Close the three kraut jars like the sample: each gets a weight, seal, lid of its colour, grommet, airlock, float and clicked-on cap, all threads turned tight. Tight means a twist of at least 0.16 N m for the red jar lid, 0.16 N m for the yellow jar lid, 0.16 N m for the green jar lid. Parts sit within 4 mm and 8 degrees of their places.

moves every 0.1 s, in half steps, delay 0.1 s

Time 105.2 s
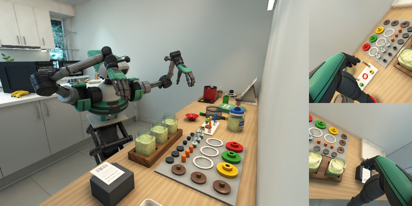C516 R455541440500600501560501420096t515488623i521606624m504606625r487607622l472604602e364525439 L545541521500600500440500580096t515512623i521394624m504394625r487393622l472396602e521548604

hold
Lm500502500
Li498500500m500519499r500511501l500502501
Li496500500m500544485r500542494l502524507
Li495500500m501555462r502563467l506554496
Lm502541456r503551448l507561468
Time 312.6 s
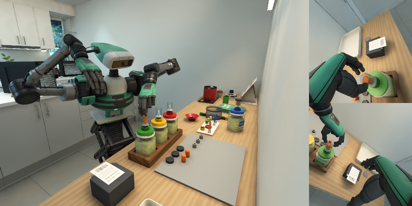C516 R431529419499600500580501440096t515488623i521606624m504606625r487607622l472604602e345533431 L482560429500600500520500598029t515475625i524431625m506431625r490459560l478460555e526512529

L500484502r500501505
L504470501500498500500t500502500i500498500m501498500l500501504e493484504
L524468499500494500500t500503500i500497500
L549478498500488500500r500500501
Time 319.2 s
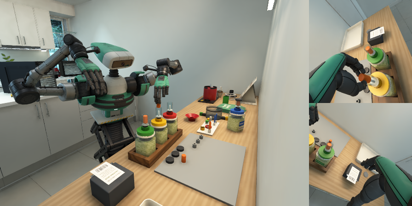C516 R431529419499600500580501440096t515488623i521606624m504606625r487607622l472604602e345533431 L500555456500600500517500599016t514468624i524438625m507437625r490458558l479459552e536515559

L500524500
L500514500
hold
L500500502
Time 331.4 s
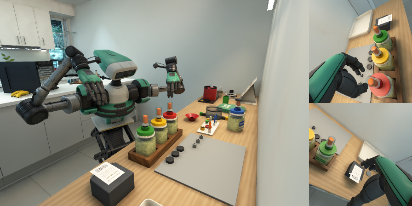C516 R431541420500600500580500440096t515488623i521606624m504606625r487607622l472604602e355554422 L518551483500600500501500600028t515475624i524432625m506432625r490460566l479461559e544554569

hold
hold
Le497486513
Le493472524
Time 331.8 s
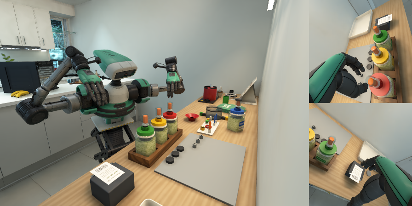C516 R431541419499600500580500440096t515488623i521606624m504606625r487607622l472604602e355554423 L518551483500600500502500600028t515475624i524432625m506432625r490460566l479461559e543553570

Le492470530
R498500500 Le493474524
Re496498501 L500500500e492478520
Le490476520
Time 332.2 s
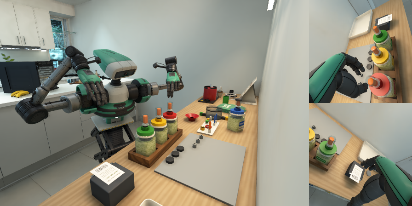C516 R431541419499600500580500440096t515488623i521606624m504606625r487607622l472604602e354554423 L517551483500600500502500600028t515475624i524432625m506432625r490460566l479461559e541547575

Re507506496 Le491482518
Le491480518
Le491480514
L498498500498500500500e490480519
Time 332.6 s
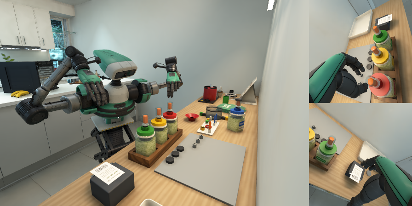C516 R431541419499600500580500440096t515488623i521606624m504606625r487607622l472604602e355554423 L517551483500600500502500600028t515475624i524432625m506432625r490460566l479461559e540542579

L500500500e491484514
Le494490511
hold
hold
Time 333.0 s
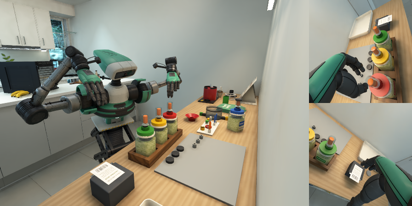C516 R431541419499600500580500440096t515488623i521606624m504606625r487607622l472604602e355554423 L517551483500600500502500600028t515475624i524432625m506432625r490460566l479461559e538540581

Lm500499500
L502500491500504500500t500506500i500494500m500494500
L504502481500512500500t500512500i500488500m500488500
L510508467500520500500t500512500i500488500m500488500
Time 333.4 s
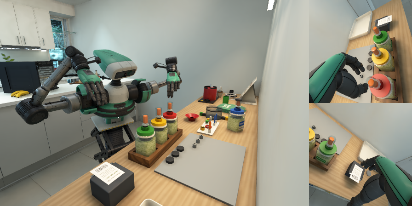C516 R431541419499600500580500440096t515488623i521606624m504606625r487607622l472604602e355554423 L518551481500600500505500600039t515480624i524426626m506426625r490460566l479461559e539539579

L511512457500528500500
L512518450500532500500t500504500
L512522449500536500500
L512530450500536500500
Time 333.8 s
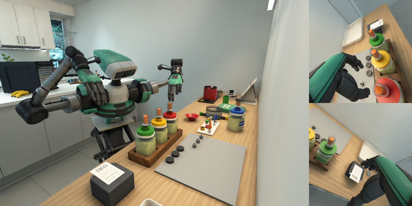C516 R431541419499600500580500440096t515488623i521606624m504606625r487607622l472604602e355554423 L520555471499600500528500596054t515488624i524419625m506418625r490460566l479461559e541538571

L513536452500536500500
L513542454498536500500
L511546457498534498500
L511554455500534498500e504508448
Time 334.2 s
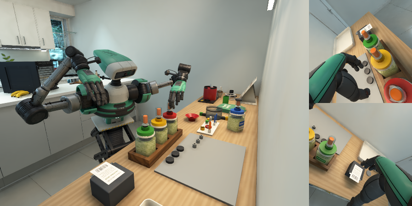C516 R431541419499600500580500440096t515488623i521606624m504606625r487607622l472604602e355554423 L523563462499600500550500587055t515488624i524419625m506418625r490460566l479461559e542539563

L513560452500536500500e504508442
L511558455500536500500
L510550461498536500500
L506542472498536500500
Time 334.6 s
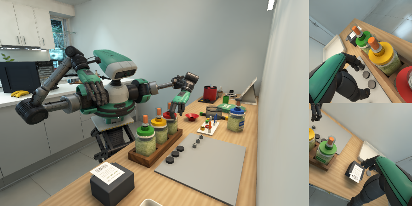C516 R431541419499600500580500440096t515488623i521606624m504606625r487607622l472604602e355554423 L525576451499600500573501568055t515488624i524419625m506418625r490460566l479461559e542543547

L504536481500536498500
L503538485500536498500
L505546485500536500500
L505558483500534500500
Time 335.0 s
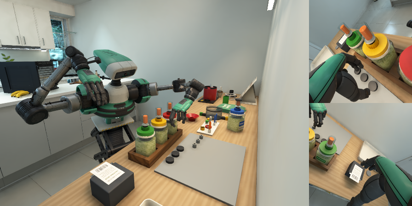C516 R431541419499600500580500440096t515488623i521606624m504606625r487607622l472604602e355554423 L526585447499600500589501546055t515488624i524419625m506418625r490460566l479461559e541548537

L504568481500534500500e488524449
L506572480500536500500e483524446
L504568481500536500500e478526445
L503562485500532498500
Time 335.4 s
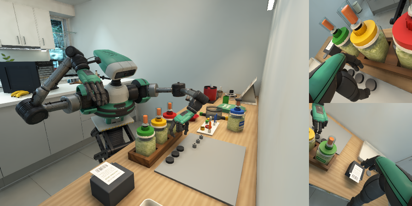C516 R431541419499600500580500440096t515488623i521606624m504606625r487607622l472604602e355554423 L527600443498600501598501521055t515488624i524419625m506418625r490460566l479461559e538553526

L504550489500528498500
L503534493500520500500
L501518494500512500500
L500508498
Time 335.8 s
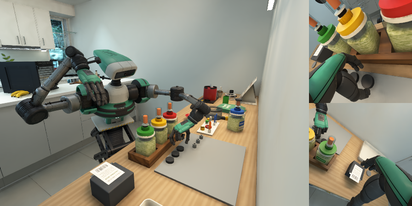C516 R431541419499600500580500440096t515488623i521606624m504606625r487607622l472604602e355554423 L528608441498600501600501506055t515488624i524419625m506418625r490460566l479461559e534557519

L500502500500502498500
hold
hold
L502512500
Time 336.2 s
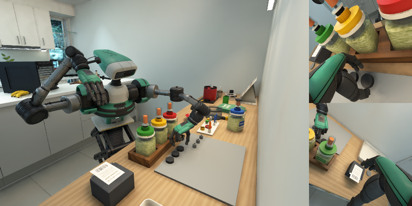C516 R431541419499600500580500440096t515488623i521606624m504606625r487607622l472604602e355554423 L528609441499600500600501505055t515488624i524419625m506418625r490460566l479461559e534557519

L506524499
L504530499
L502526500
L500514500
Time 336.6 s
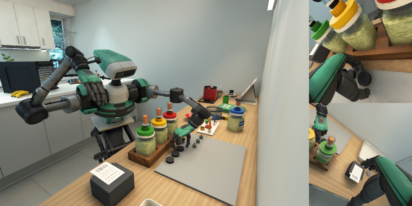C516 R431541419499600500580500440096t515488623i521606624m504606625r487607622l472604602e355554423 L529614441499600501600501505055t515488624i524419625m506418625r490460566l479461559e533560518

hold
hold
Lt500493500i500506500m500506500
L500500500t500488500i500511500m500511500
Lt500487500i500512500m500512500
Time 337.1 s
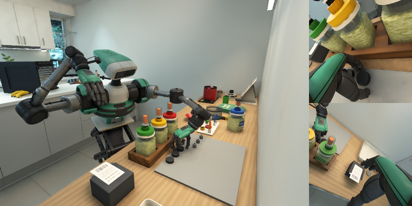C516 R431541419499600500580500440096t515488623i521606624m504606625r487607622l472604602e355554423 L529615441499600500600501505049t515485624i524422626m506421625r490460566l479461559e533560518

Lt500497500i499502500m500502500
Lt501492498i499502499m500502498r500500498l500500499
Lt501485496i499505498m500505497r500500497l501500497
L500490500t501484496i499508498m500508497
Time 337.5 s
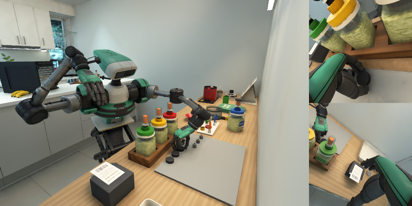C516 R431541419499600500580500440096t515488623i521606624m504606625r487607622l472604602e355554423 L529615441499600500600501505036t515478624i523427625m506427625r490460565l479461559e533560518

L500472500t501485496i499509498m500509498r500500497l501499497
L496444501500498500500t501485497r500500497l501500497e503470505
L492418500500492500500e505458513
L481404498500482500500r500500497l500500498e509456514
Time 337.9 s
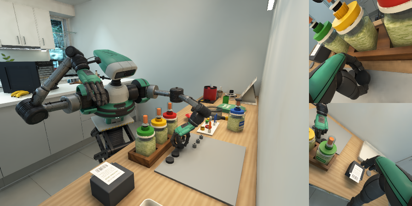C516 R431541419499600500580500440096t515488623i521606624m504606625r487607622l472604602e355554423 L528607441499600500600501506035t515477624i524428625m506428625r490460561l479461555e534555519

L468400492500474502500e508458527
L457404490500470500500r500499497l500499498e508460527
L446406487500470500500e502458522
L439408484500470500500e498460511
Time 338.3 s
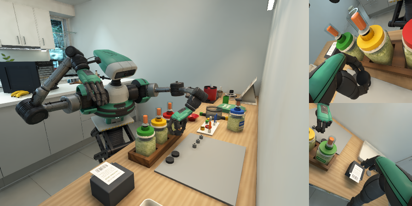C516 R431541419499600500580500440096t515488623i521606624m504606625r487607622l472604602e355554423 L521586439500600500597500525035t515478624i524428625m506428625r490460558l479460553e535546523

L437408482498470502500r499499499l500499499e494456509
L438410484498470502500
L436408485500472500500
L434418485500472500500t500484496r500498499l500499499
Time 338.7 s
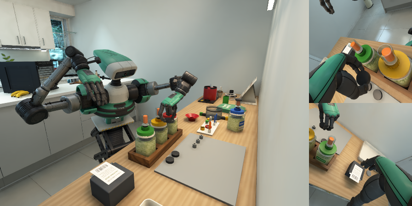C516 R431541419499600500580500440096t515488623i521606624m504606625r487607622l472604602e355554423 L508566435499600500589501546035t515478624i524428625m506428625r490459557l478459552e533536524

L435432483500468500500e482456500
L429456482498466500500e482456504
L418480480498468500500
L425496481500476502500
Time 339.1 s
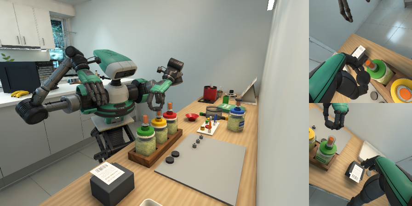C516 R431541419499600500580500440096t515488623i521606624m504606625r487607622l472604602e355555422 L492554432500600500576500565035t514477624i524428625m506428625r490457556l478458551e529528524

L444502485500486502500
L468502492498492500500
L487502499
hold
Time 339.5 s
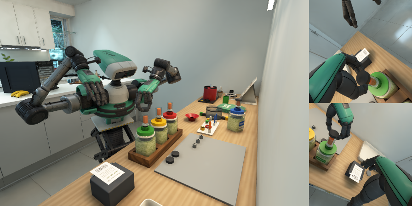C516 R431541419499600500580500440096t515488623i521606624m504606625r487607622l472604602e355554422 L482554429500600500569501572035t514477624i524428625m506428625r490457556l478458551e527526522

hold
hold
L502510500
L504522499
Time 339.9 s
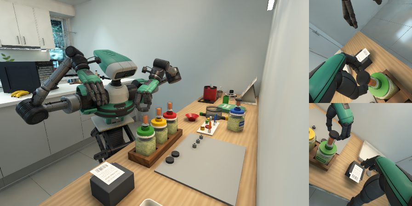C516 R431541419499600500580500440096t515488623i521606624m504606625r487607622l472604602e355554422 L482555429499600499569501572035t514477624i524428625m506428625r490457556l478458551e528526522

L504526499
L502522500e505504503
L500520500e502502500
L500518502e502502500
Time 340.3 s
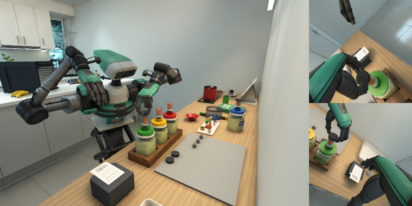C516 R431541419499600500580500440096t515488623i521606624m504606625r487607622l472604602e355554423 L483560429499600499569501572035t514477624i524428625m506428625r490457556l478458551e529528523

hold
L500502500
hold
hold
Lt501488498i500506500m500506499
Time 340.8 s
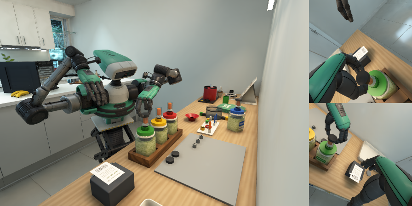C516 R431541419499600500580500440096t515488623i521606624m504606625r487607622l472604602e355554422 L482561429499600499569501572035t514477624i524428625m506428625r490457556l478458551e529528523

Lt500496500i500502500m500502500
Lt500501500i500499500m500499500
Lt500501500m500499500
Lt500502500i500498500m500498500
Lt500502500i500497500m500498500
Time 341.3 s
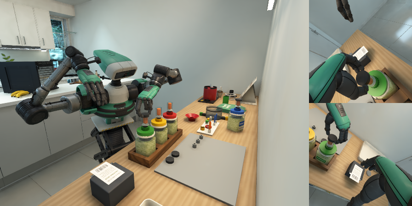C516 R431541419499600500580500440096t515488623i521606624m504606625r487607622l472604602e355554422 L482562429499600499569501572039t514480624i524427625m506426625r490457556l478458551e529528523

Lt500505500i500495500m500496500r500501501l500501501
Lr500501502
Lt501504500m500497500r500502506l501502505
Lr500501504l501501503
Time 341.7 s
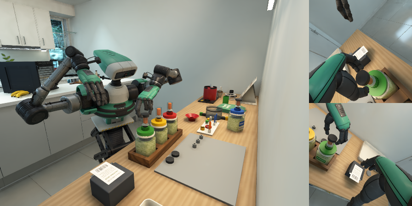C516 R431541419499600500580500440096t515488623i521606624m504606625r487607622l472604602e355554422 L482562429499600499569501572047t514484624i524422625m506422625r490459558l478459553e529528523

L500496500r500503504l501501506
L500488502r500502503
L498478502502500500500r500501503l500501504
L498472502l500500502
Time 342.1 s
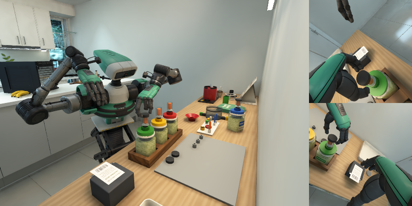C516 R431541419499600500580500440096t515488623i521606624m504606625r487607622l472604602e355554422 L483560429499600500569501572049t515485624i524422625m506421625r490461564l479461558e528527523

L501472506r500499501l500500501
L514482518r500499501
L526492527r500499501
L526504527r500500501
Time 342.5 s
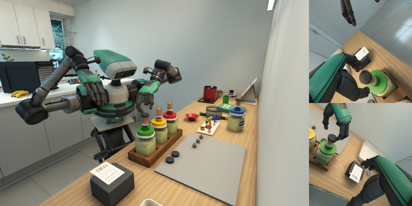C516 R431541419499600500580500440096t515488623i521606624m504606625r487607622l472604602e355554422 L485556432500600500569500572049t515485624i524422625m506421625r490460565l478461559e530527525

L519510521r500500501
L508516511e507500515
L503520504
L498522500
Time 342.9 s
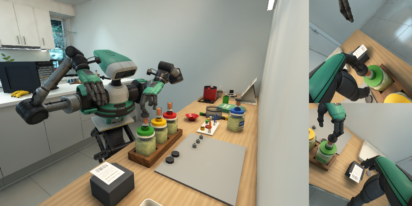C516 R431541419499600500580500440096t515488623i521606624m504606625r487607622l472604602e355554422 L488558435499600500569501572049t515485624i524422625m506422625r490460566l478461559e532528529

L500526500
L502534502
L502540500i500498501
L502538500m500498502
